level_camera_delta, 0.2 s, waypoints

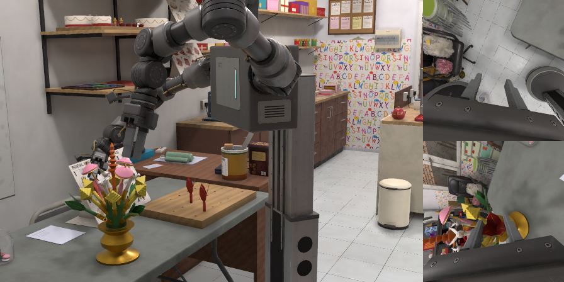R -478 520 1885, -5 46 -88, -36 82 45, 42. L -208 271 1248, -21 94 -25, 28 31 91, 51. Base. Camera 769, 0 19 98, 100 2 0

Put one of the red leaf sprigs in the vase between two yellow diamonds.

R503503496500500500490 L500500500
